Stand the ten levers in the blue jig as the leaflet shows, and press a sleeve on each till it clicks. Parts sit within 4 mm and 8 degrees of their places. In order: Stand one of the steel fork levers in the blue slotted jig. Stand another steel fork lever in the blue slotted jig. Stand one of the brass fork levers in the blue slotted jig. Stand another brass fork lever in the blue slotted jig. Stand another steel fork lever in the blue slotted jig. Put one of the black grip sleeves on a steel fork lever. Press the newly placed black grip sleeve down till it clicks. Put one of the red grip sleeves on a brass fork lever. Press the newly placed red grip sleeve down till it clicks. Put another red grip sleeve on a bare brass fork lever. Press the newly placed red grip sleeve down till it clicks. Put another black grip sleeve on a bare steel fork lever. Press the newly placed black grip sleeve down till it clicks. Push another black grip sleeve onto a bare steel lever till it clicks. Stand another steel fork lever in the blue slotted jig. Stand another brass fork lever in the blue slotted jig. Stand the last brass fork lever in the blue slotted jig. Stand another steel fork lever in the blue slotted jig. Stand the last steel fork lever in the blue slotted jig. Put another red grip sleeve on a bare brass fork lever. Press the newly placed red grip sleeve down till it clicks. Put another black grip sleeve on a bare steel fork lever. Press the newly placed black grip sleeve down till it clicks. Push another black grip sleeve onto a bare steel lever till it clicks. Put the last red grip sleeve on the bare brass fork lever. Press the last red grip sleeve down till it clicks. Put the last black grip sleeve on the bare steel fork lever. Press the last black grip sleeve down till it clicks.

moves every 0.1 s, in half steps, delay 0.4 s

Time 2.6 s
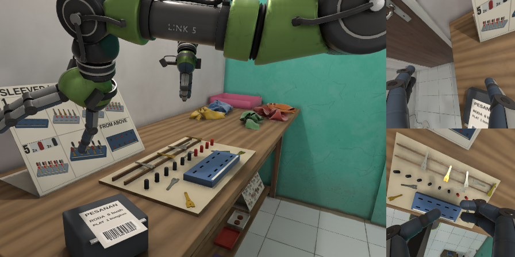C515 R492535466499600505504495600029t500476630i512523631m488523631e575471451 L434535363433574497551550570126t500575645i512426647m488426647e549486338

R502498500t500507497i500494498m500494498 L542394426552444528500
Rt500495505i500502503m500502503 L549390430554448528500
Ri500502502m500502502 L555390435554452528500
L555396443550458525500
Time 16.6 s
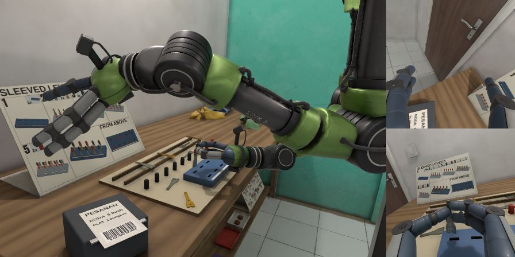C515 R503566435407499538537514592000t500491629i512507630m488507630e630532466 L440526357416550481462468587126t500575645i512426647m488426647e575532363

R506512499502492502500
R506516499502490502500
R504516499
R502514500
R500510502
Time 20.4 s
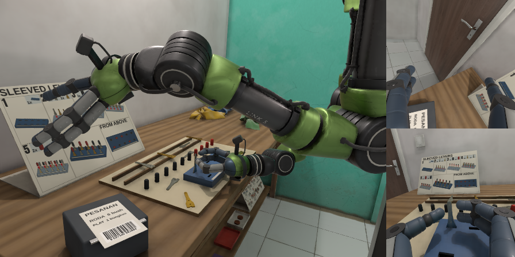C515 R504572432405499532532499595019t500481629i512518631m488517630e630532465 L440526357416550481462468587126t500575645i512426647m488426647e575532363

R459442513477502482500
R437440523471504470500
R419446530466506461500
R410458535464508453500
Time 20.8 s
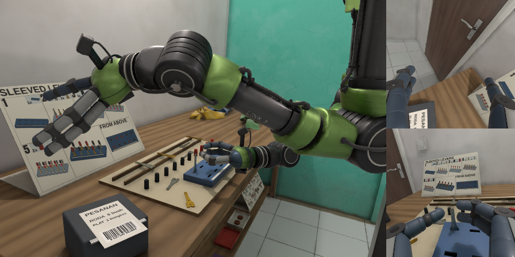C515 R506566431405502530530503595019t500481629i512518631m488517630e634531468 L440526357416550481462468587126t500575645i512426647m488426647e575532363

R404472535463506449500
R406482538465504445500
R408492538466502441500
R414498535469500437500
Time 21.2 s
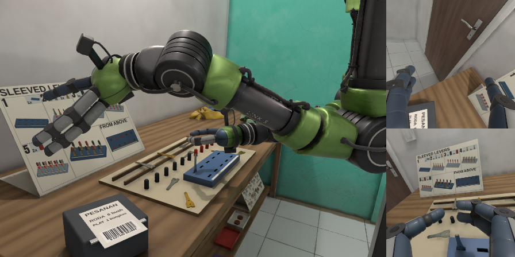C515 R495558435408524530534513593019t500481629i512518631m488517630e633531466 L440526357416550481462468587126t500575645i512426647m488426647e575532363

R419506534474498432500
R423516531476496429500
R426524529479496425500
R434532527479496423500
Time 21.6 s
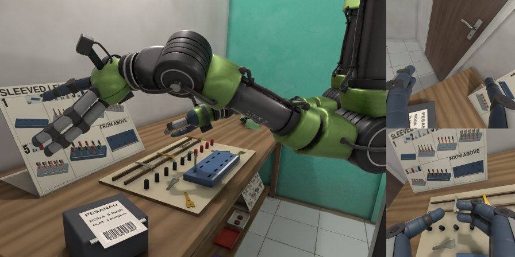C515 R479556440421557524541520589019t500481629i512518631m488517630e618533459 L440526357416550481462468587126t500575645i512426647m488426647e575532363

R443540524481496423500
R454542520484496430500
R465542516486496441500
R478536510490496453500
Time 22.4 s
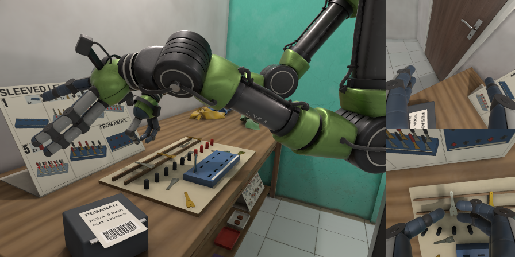C515 R459569448486599504548504588019t500481629i512518631m488517630e565517460 L440526357416550481462468587126t500575645i512426647m488426647e575532363

hold
hold
hold
hold
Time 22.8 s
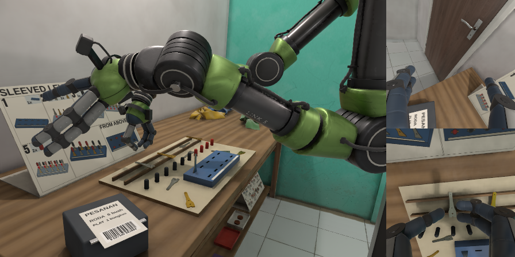C515 R458573448499600500548500588019t500481629i512518631m488517630e553508461 L440526357416550481462468587126t500575645i512426647m488426647e575532363

R502518500
R502534502
R502546502
R504544503
R504536501500498500500
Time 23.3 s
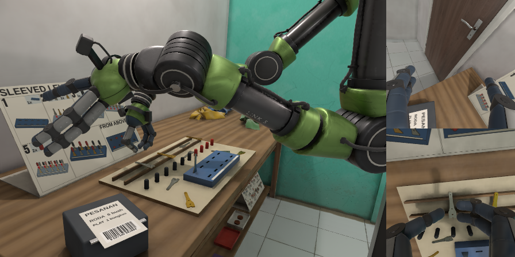C515 R458574448500600500548500588019t500481629i512518631m488517630e552507461 L440526357416550481462468587126t500575645i512426647m488426647e575532363

R504528501
R504520501
R502512500
R502506500
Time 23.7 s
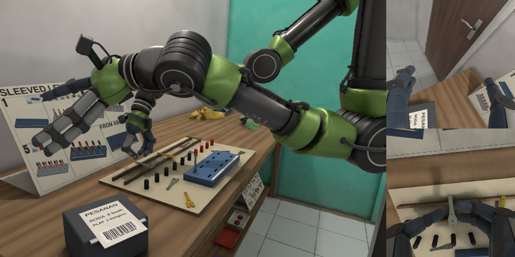C515 R458581448500600500548500588019t500481629i512518631m488517630e551506461 L440526357416550481462468587126t500575645i512426647m488426647e575532363

hold
hold
hold
Rt500503501i500496500m500496500
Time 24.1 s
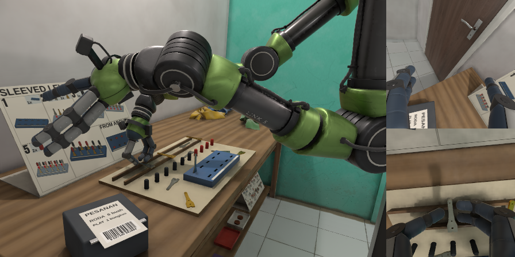C515 R458585449501600500547500588019t500481629i512518631m488517630e549504461 L440526357416550481462468587126t500575645i512426647m488426647e575532363

Rt500504501i500495500m500495500
Rt500504501i500495500
Rt500505500i500495500m500495500
Rt500505500i500495500m500495500
Rt500505500i500495500m500495500
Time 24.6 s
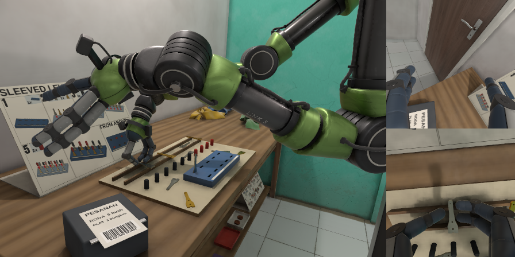C515 R458585448500600500547500588015t500483629i512516631m488515630e549504461 L440526357416550481462468587126t500575645i512426647m488426647e575532363

Rt500504501i500495500m500495500
Rt500504501i500495500m500495500
Rt500500499i500499499m500499499
Rt500502498i500498498m500498498
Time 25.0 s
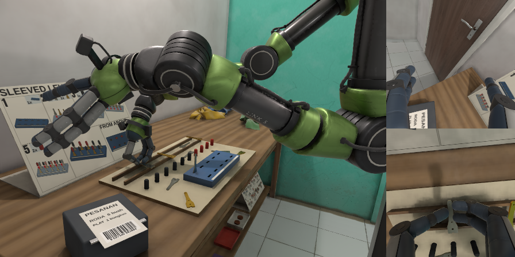C515 R458586448500600500547500588003t500489629i512510631m488509631e549504461 L440526357416550481462468587126t500575645i512426647m488426647e575532363

Rt500504497i500496497m500497497
hold
R504498501m500496498
R504492501
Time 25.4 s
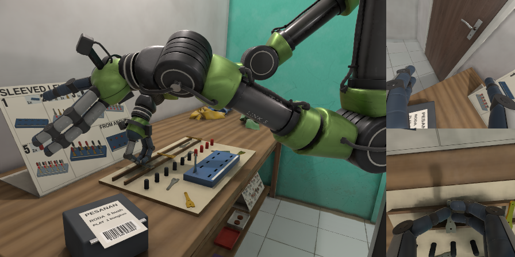C515 R458585449500600500547500588000t500491629i512508631m488508631e549504461 L440526357416550481462468587126t500575645i512426647m488426647e575532363

R504486501
R502476500
R502470500
R502464500
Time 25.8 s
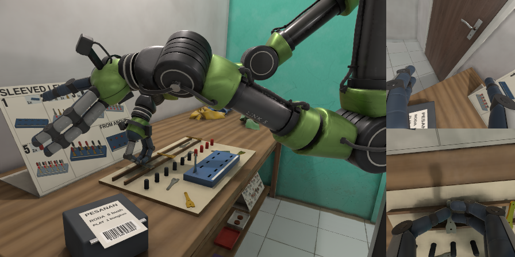C515 R458585449500600500547500588000t500491629i512508631m488508631e549504461 L440526357416550481462468587126t500575645i512426647m488426647e575532363

R504462501
R504462501
R502468500
R502478500
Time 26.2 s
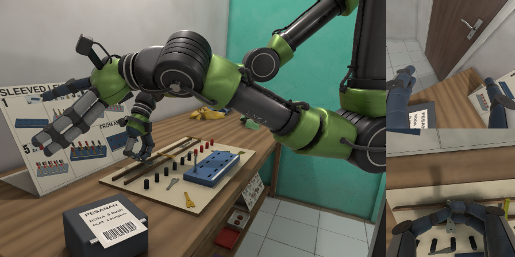C515 R458582449500600500547500588000t500491629i512507631m488507631e550505461 L440526357416550481462468587126t500575645i512426647m488426647e575532363

hold
hold
hold
R504484501503502505500t500505497
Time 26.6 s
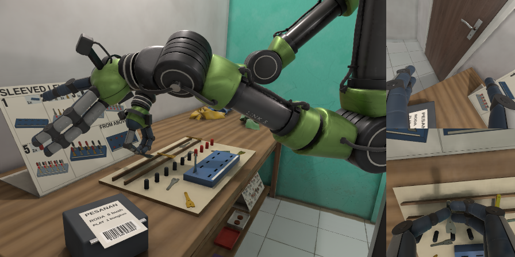C515 R458576449500600500547500588000t500491629i512507631m488507631e552507461 L440526357416550481462468587126t500575645i512426647m488426647e575532363

R506470501506504513500
R512456500510506524500
R518446501514510535500
R530436503518516548500
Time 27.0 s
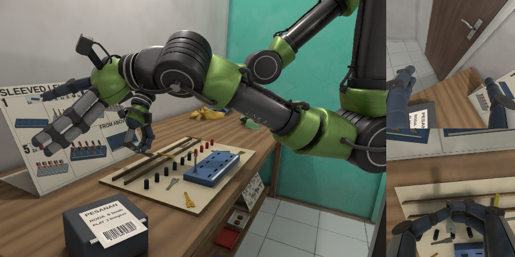C515 R458576449500600500547500588000t500491629i512507631m488507631e552507461 L440526357416550481462468587126t500575645i512426647m488426647e575532363

R542428506522520561500
R555424508525524574500
R565422510526526580500
R577428514526526582500
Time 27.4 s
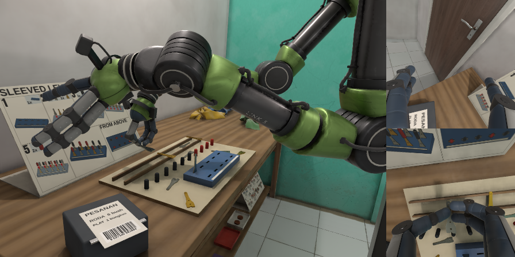C515 R459569449486599506551502586000t500491629i512507631m488507631e560514460 L440526357416550481462468587126t500575645i512426647m488426647e575532363

R584436517526522582500
R596450521529518578500
R605462525531512575500
R615476527536506570500
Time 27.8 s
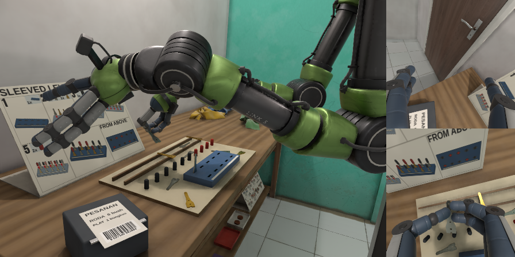C515 R467557450451584523559513580000t500491629i512507631m488507631e585527457 L440526357416550481462468587126t500575645i512426647m488426647e575532363

R623488528539500566500
R629502529542492560500
R631516530541484554500
R630538532541478544500
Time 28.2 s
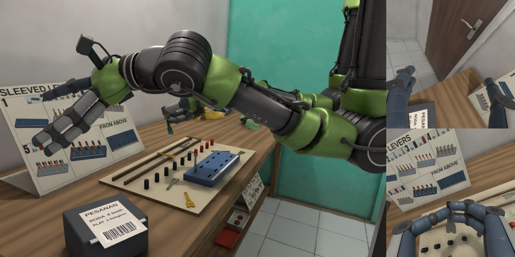C515 R481548454424552540559526577000t500491629i512507631m488507631e615533459 L440526357416550481462468587126t500575645i512426647m488426647e575532363

R625556529537476531500
R604570521529478518500
R578574516521484508500
R547568511514488502500
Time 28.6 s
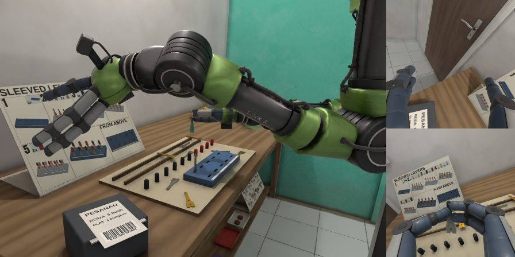C515 R502547460412514545547526584000t500491629i512507631m488507631e640530463 L440526357416550481462468587126t500575645i512426647m488426647e575532363

R523558508t500506496
R507546505504496499500
R499534504
R499520504501500496500
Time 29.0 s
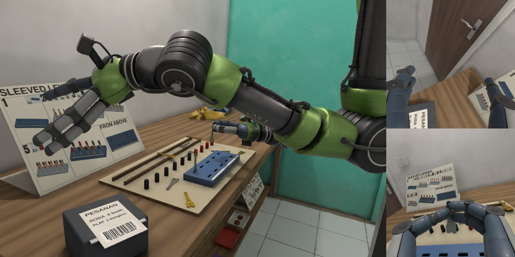C515 R518558463406498535534515593000t500491629i512507631m488507631e654525459 L440526357416550481462468587126t500575645i512426647m488426647e575532363

R500510502
hold
hold
hold
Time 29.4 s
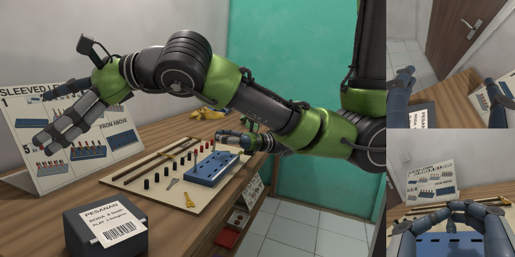C515 R519565464405498533532513594000t500491629i512507631m488508631e652526456 L440526357416550481462468587126t500575645i512426647m488426647e575532363

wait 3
R500500500
hold
hold
R500498500
hold
hold
R503504496498506502500
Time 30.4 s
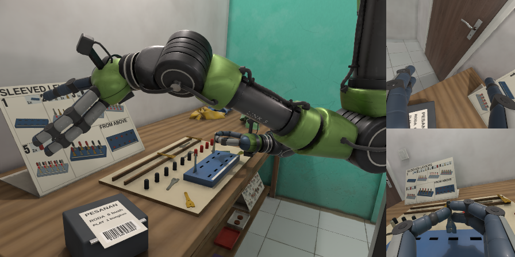C515 R519566464406499533533512594000t500491629i512507631m488508631e652526456 L440526357416550481462468587126t500575645i512426647m488426647e575532363

R505512495496512501500
R505518495
R504518499498508500500
R502514500
R500510502
R500508502
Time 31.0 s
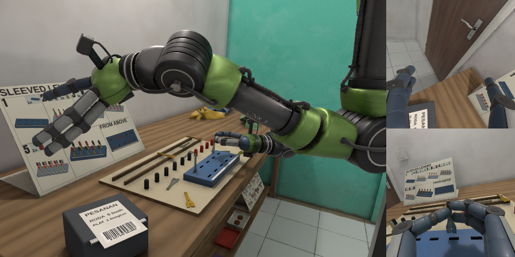C515 R519567464406499535535514593000t500491629i512507631m488508631e652526457 L440526357416550481462468587126t500575645i512426647m488426647e575532363

R501506504502500498500
R500504500509500496500
R499504496516500493500
R498506489518500491500
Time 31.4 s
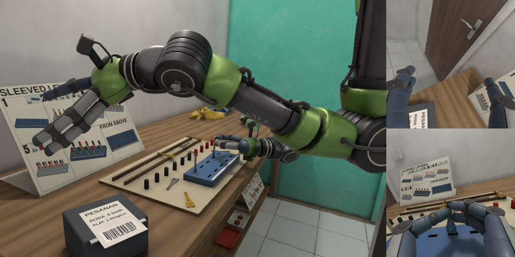C515 R519569464408499539538515591000t500491629i512507631m488508631e650527459 L440526357416550481462468587126t500575645i512426647m488426647e575532363

R496510489518500489500
R497512491514500492500
R499514494509500494500
R501512496505500497500
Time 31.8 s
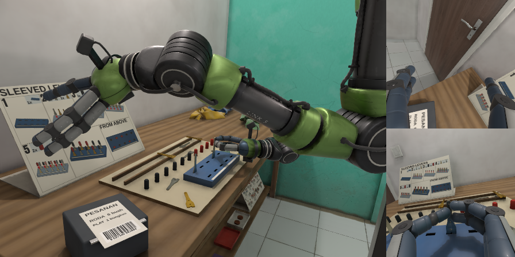C515 R519570464408500539538510592000t500491629i512508631m488508631e650527459 L440526357416550481462468587126t500575645i512426647m488426647e575532363

R500510498
hold
hold
hold
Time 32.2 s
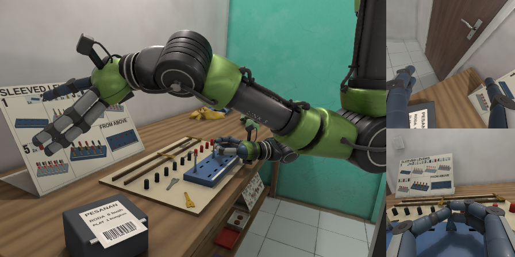C515 R518572463408501539539500592000t500491629i512508631m488508631e650527460 L440526357416550481462468587126t500575645i512426647m488426647e575532363

Rt500505497i500498499m500497498
Rt500502499i500499500m500499500
Rt500499500i500501500m500501500
Rt500497500i500502500m500502500
Rt500496500i500504500m500504500
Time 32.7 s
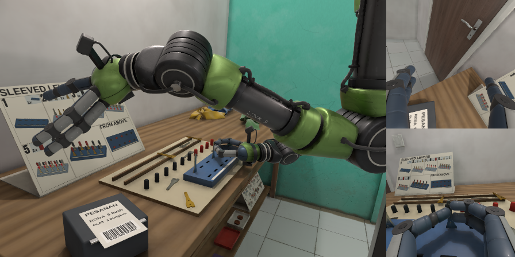C515 R518574463408501539539499592000t500491629i512508631m488508631e649527460 L440526357416550481462468587126t500575645i512426647m488426647e575532363

Rt500491500i500510500m500509500
Ri500508500
hold
hold
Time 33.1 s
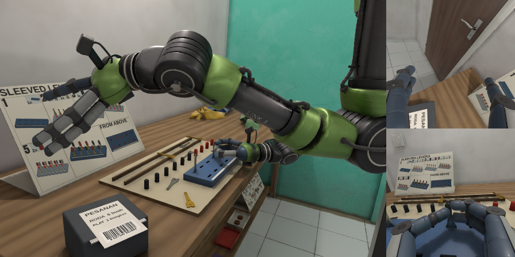C515 R518574463408501539539499592002t500490629i512509631m488509631e649527460 L440526357416550481462468587126t500575645i512426647m488426647e575532363

hold
R504498499
R513486494502498502500
R524474488
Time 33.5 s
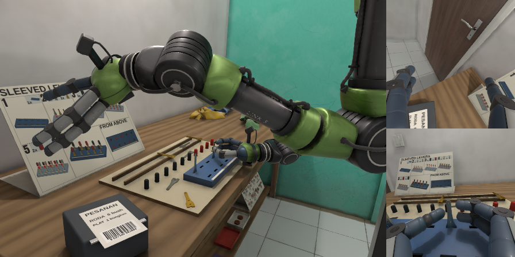C515 R518574463408501539539499592019t500482629i512517631m488517631e649527460 L440526357416550481462468587126t500575645i512426647m488426647e575532363

R528466489500498502500
R525462496498502500500
R514454513497510495500
R501448531496518491500
R484442556493530482500
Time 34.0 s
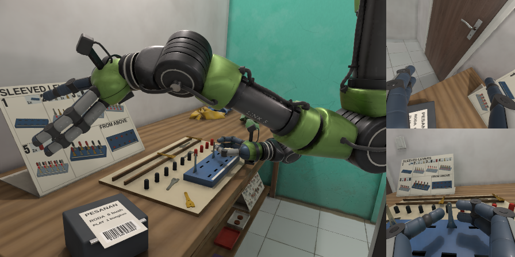C515 R520571462408500538538499592019t500481629i512517631m488518631e651526461 L440526357416550481462468587126t500575645i512426647m488426647e575532363

R472442578489542474500
R463448591482548464500
R458460596475548457500
R458472600470542452500
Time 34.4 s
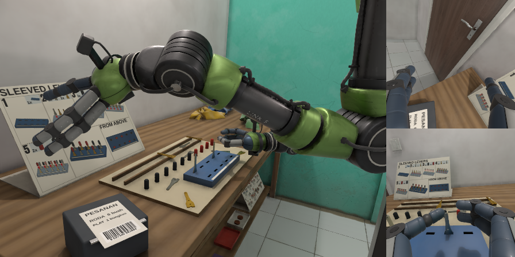C515 R522564464410504544544500590019t500481629i512517631m488518631e657524463 L440526357416550481462468587126t500575645i512426647m488426647e575532363

R456480598465536449500
R457488594461526446500
R459492590459520446500
R461498591457510445500
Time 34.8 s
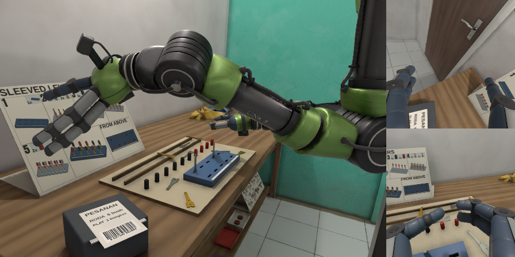C515 R516557480427526564565497576019t500481629i512517631m488518631e654525461 L440526357416550481462468587126t500575645i512426647m488426647e575532363

R461504593455500445500
R460514596453488445500
R462522597449480444500
R465534593445474443500
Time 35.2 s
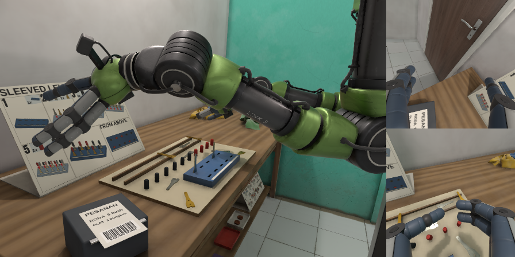C515 R509556495450559564575491566019t500481629i512517631m488518631e637531456 L440526357416550481462468587126t500575645i512426647m488426647e575532363

R468542586445470445500
R475546571448472452500
R482544554454476461500
R490540535463482471500
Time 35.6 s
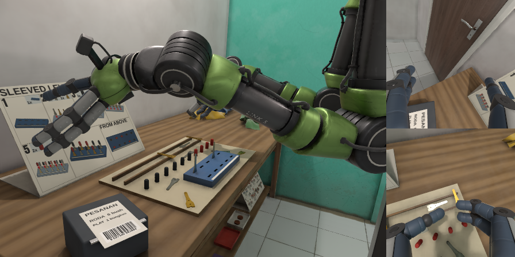C515 R503560511470586542567488573019t500481629i512517631m488518631e610533462 L440526357416550481462468587126t500575645i512426647m488426647e575532363

R494536519471486479500
R499532508482492485500
R500526502490496490500
R502516500
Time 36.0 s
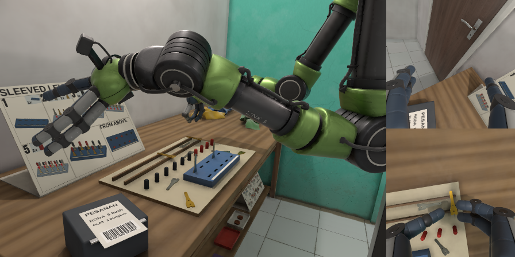C515 R499569521491599512552495585019t500481629i512517631m488518631e586525480 L440526357416550481462468587126t500575645i512426647m488426647e575532363

hold
hold
hold
R500516500
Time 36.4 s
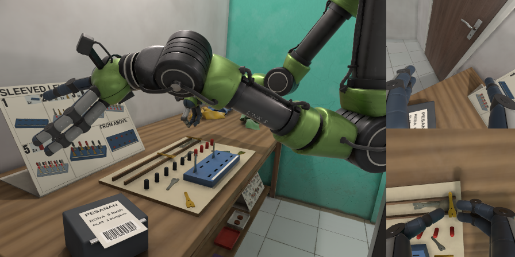C515 R498574523499600500548500588019t500481629i512517631m488518631e578519487 L440526357416550481462468587126t500575645i512426647m488426647e575532363

R500534500
R500546500
R502546498
R502538498500500500500
R502530498
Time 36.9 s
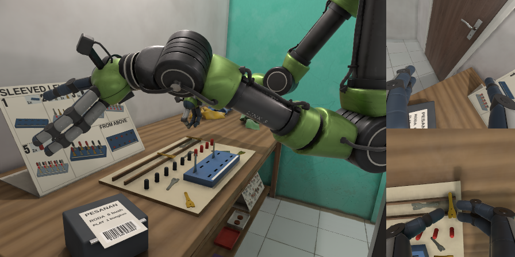C515 R498575523500600500547500588019t500481629i512517631m488518631e577519488 L440526357416550481462468587126t500575645i512426647m488426647e575532363

R500520500
R500512500
hold
R502502498
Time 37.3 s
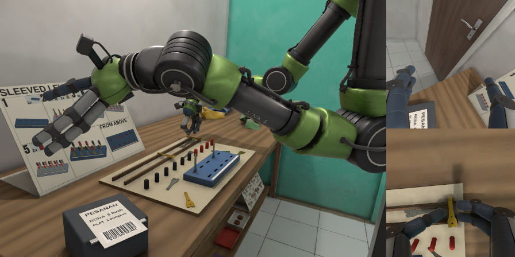C515 R498583523500600500547500588019t500481629i512517631m488518631e577519488 L440526357416550481462468587126t500575645i512426647m488426647e575532363

hold
Rt500500501
hold
hold
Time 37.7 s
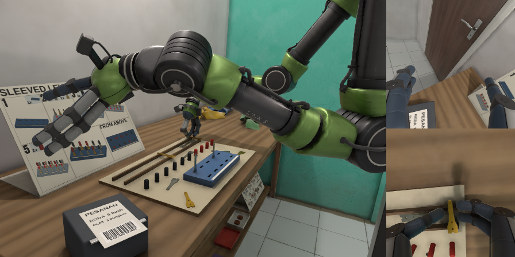C515 R498585523500600500547500588019t500481629i512517631m488518631e576518489 L440526357416550481462468587126t500575645i512426647m488426647e575532363

Rt500505501i500494500m500495500
Rt500505500
Rt500505500i500494499m500495499
Rt500505500i500494499m500494499
Rt500505501i500494500m500495500
Rt500504500i500495500m500495500
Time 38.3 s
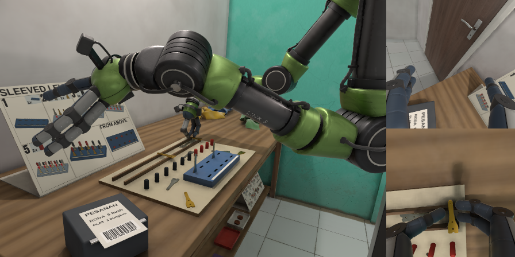C515 R498585523500600500547500588014t500484630i512515631m488515631e576518489 L440526357416550481462468587126t500575645i512426647m488426647e575532363

Rt500505500i500496500m500495500
Rt500501499i500499499m500499499
Rt500502498i500498498m500498498
Rt500504497i500496497m500497497
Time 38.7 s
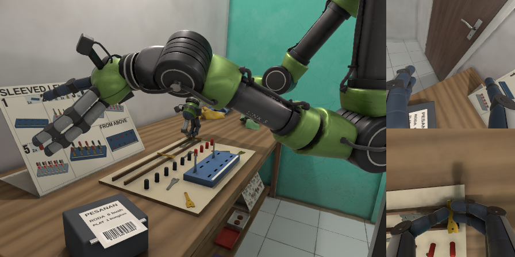C515 R498585523500600500547500588001t500490629i512508631m488509631e576518489 L440526357416550481462468587126t500575645i512426647m488426647e575532363

R502496500i500495497
R502490500m500496498
R502482500
R502474498t500505497
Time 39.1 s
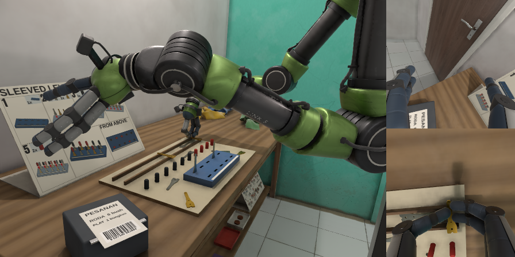C515 R498585523500600500547500588000t500491629i512508631m488509631e576518489 L440526357416550481462468587126t500575645i512426647m488426647e575532363

R502466498
R500462498
R500460500
R500464500
